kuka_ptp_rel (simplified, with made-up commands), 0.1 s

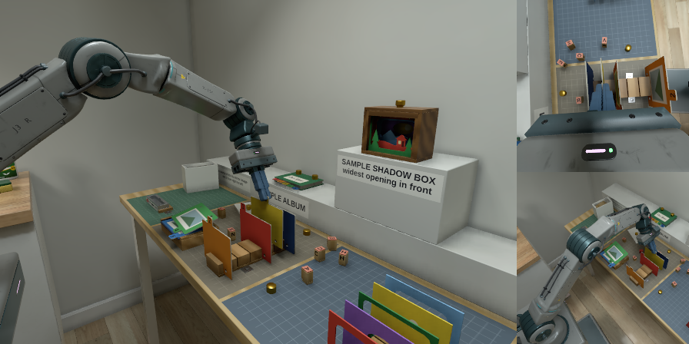R joints -5 49 11 66 -40 75 -69, 702 10 150, 4 -50 -86, -100 -8 0, 1. Torso joints 474. Base. Camera 317 -604 408, 49 83 -26, 86 -52 -2

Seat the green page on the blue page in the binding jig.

PTP_REL {A1 -0.01, A2 0.11, A3 0.00, A4 -0.21, A5 0.00, A6 0.08, A7 -0.07}
GRIP(0.0)
